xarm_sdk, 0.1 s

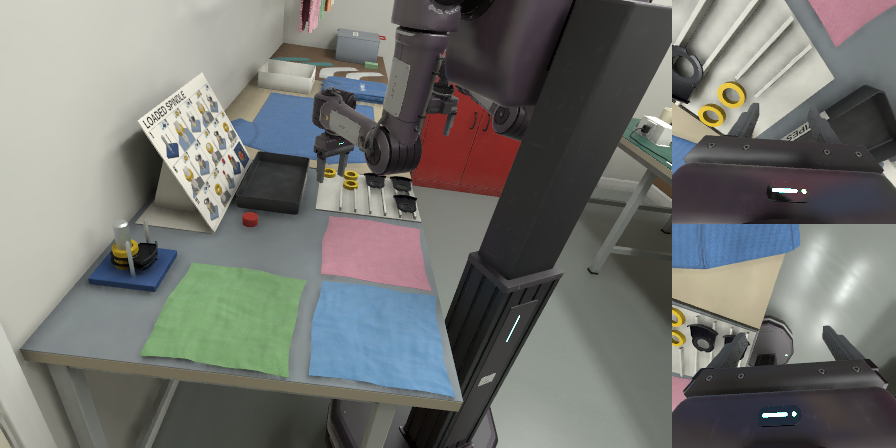R 494 -214 148, 0 0 -100, 0 -100 0, 110. L 416 181 70, 0 0 -100, -30 95 0, 70. Base. Camera -538 678 606, 73 -41 -55, -42 -90 12
right.set_servo_cartesian([494.4, -213.7, 147.7, 179.9, 0.1, 0.0])
right.set_gripper_position(850)
left.set_servo_cartesian([415.5, 180.8, 70.3, -179.9, 0.2, -162.7])
left.set_gripper_position(541)
base.move(0.0, 0.0, 0.0)

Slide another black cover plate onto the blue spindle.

right.set_servo_cartesian([494.5, -213.7, 147.6, 180.0, 0.1, 0.0])
left.set_servo_cartesian([417.7, 146.8, 69.6, -179.9, 0.1, -171.7])
base.move(0.0, -0.2, 0.0)
